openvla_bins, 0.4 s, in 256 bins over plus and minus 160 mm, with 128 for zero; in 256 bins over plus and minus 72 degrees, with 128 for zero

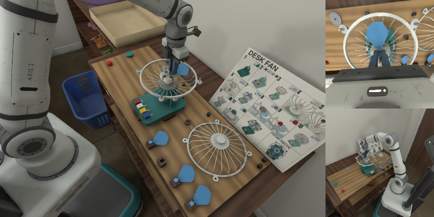R 42 -157 729, -4 63 78, 55 66 -51, 11. Base. Camera 674, 3 -63 -78

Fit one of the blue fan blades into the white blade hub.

128 128 129 128 128 128 48 128 128 128
